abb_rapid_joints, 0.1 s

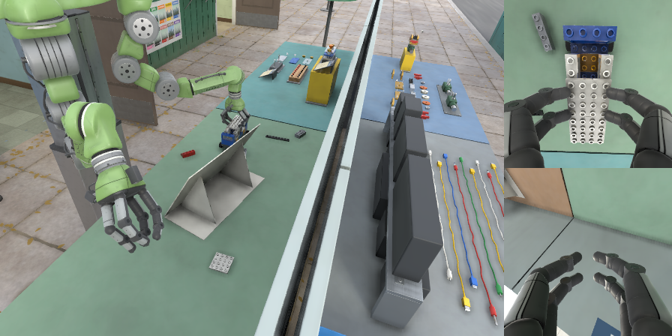R joints 33 -6 66 77 146 108 16, 557 -506 391, 63 -39 -67, 5 88 -47, 16, tips 18 -16 147, 18 16 147, -18 16 146, -18 -16 146. L joints 44 -29 73 55 41 -120 -3, 348 454 97, 1 2 -100, -100 -1 -1, 46, tips 19 31 133, 18 -31 133, -18 -32 133, -18 32 133. Torso joints 816. Base. Camera 874 -809 880, -25 75 -61, 94 35 5
T_ROB_R: MoveAbsJ [32.9,-5.9,65.9,76.9,146.0,108.2,15.6], vmax, fine, tool0;
T_ROB_R: g_MoveTo 15.7;
T_ROB_R: Set_thumb [18.5,-16.1,147.0];
T_ROB_R: Set_index [18.4,15.6,146.6];
T_ROB_R: Set_middle [-18.4,16.2,146.3];
T_ROB_R: Set_ring [-18.4,-16.1,146.4];
T_ROB_L: MoveAbsJ [43.8,-29.1,72.6,55.0,40.7,-120.1,-2.5], vmax, fine, tool0;
T_ROB_L: g_MoveTo 46.2;
T_ROB_L: Set_thumb [18.6,31.4,133.3];
T_ROB_L: Set_index [18.4,-30.8,132.6];
T_ROB_L: Set_middle [-18.4,-31.8,132.7];
T_ROB_L: Set_ring [-18.4,32.3,132.8];
Set_torso [816.0];
Set_base [0.0,0.0,0.0];

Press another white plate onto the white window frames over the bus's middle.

T_ROB_R: MoveAbsJ [32.4,-5.7,66.1,76.7,145.4,108.4,15.7], vmax, fine, tool0;
T_ROB_R: g_MoveTo 16.1;
T_ROB_R: Set_thumb [18.5,-16.0,147.0];
T_ROB_R: Set_index [18.4,15.9,146.7];
T_ROB_R: Set_middle [-18.4,16.7,146.7];
T_ROB_R: Set_ring [-18.4,-16.0,146.8];
T_ROB_L: MoveAbsJ [43.7,-28.3,70.2,54.6,39.3,-117.4,-3.9], vmax, fine, tool0;
T_ROB_L: g_MoveTo 31.6;
T_ROB_L: Set_thumb [18.6,22.3,131.9];
T_ROB_L: Set_index [18.4,-14.8,125.7];
T_ROB_L: Set_middle [-18.4,-14.1,126.2];
T_ROB_L: Set_ring [-18.4,14.2,126.1];
Set_torso [814.9];
Set_base [0.0,0.1,0.0];
